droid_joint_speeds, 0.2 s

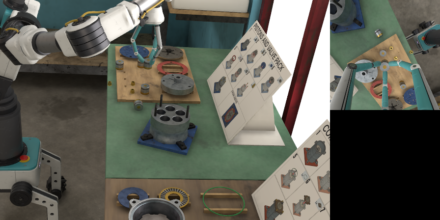R joints 146 48 -103 95 -65 102 109, 566 -195 135, 0 0 -100, -47 88 0, 26, tips 0 -20 199, 16 9 199, -16 10 199. Torso joints 119. Base. Camera 353 -1747 908, 16 83 -53, 99 -13 9

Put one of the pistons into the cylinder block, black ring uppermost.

[0.11, 0.25, -0.01, -0.47, -0.18, 0.37, -0.69, 0.94, 0.000, 0.000, 0.000, 0.000, 0.000, 0.000, 0.000, 0.000, 0.000, 0.006, 0.000, 0.000, 0.00]
